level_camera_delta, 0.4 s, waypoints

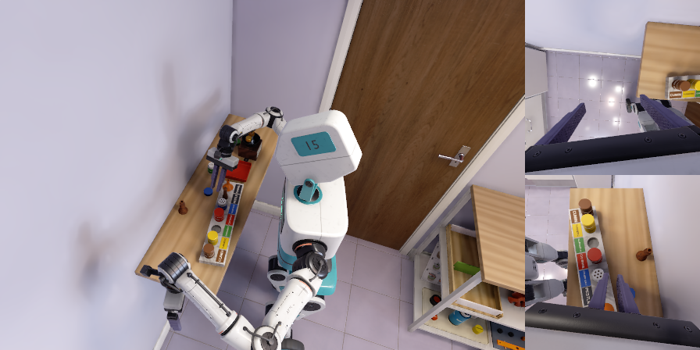R -99 1201 947, -18 92 -34, -88 0 48, 20. L -154 1101 395, 0 100 0, 7 0 100, 128. Base. Camera 1335, 7 76 65, 100 -9 0

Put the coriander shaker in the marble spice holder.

R481507597508500496542 L500500500 B500500500
